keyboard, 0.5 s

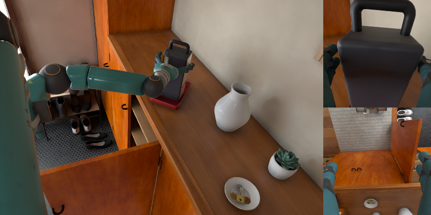R -178 364 227, 0 100 0, -39 0 92, 126, tips 0 -75 146, 12 74 147, -12 74 147. L 108 492 821, 37 11 92, 93 -2 -37, 124, tips 0 71 146, 12 -70 147, -12 -70 147. Camera 1601, 7 67 74, 99 -11 0

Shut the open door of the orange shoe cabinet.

L> a30 r43 s72 k4 e1 j2 z2 thumb 0 4 0 index 0 -4 0 middle 0 -4 0
